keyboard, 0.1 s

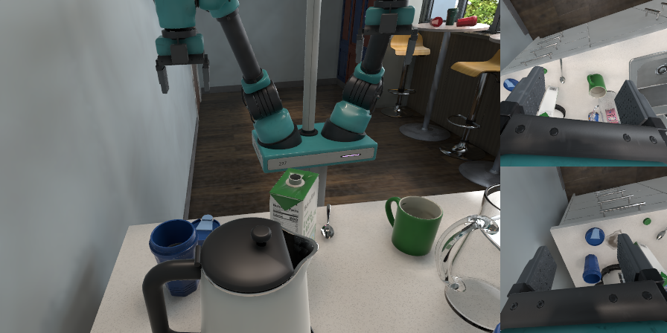R -153 177 712, -2 100 3, 100 1 9, 82. L 300 145 759, 0 100 0, 93 0 -37, 94. Camera 479, -2 48 88, 100 5 0

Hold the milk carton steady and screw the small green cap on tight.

R> d18 f19 s8 q7 x3
